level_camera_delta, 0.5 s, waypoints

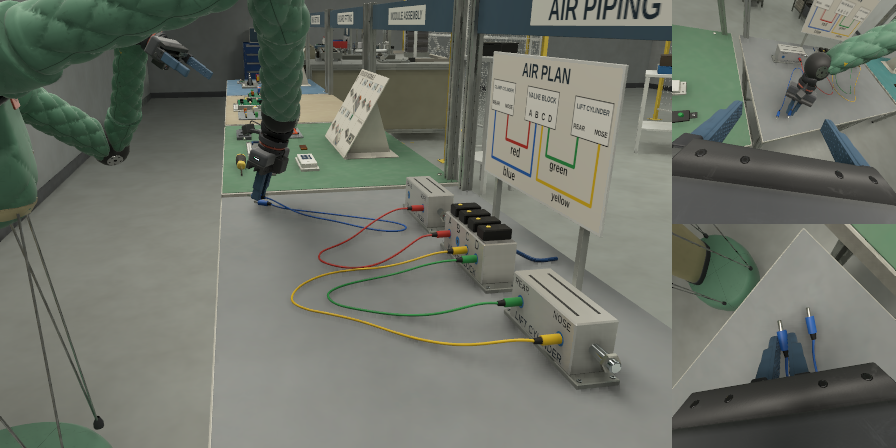R -188 390 1372, -30 94 14, 42 0 91, 12. L -352 115 1519, 79 53 -29, -26 -13 -96, 110. Camera 434, 0 32 95, 100 0 0

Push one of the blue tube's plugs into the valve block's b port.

R580460420489557473488 L498500500500500500500
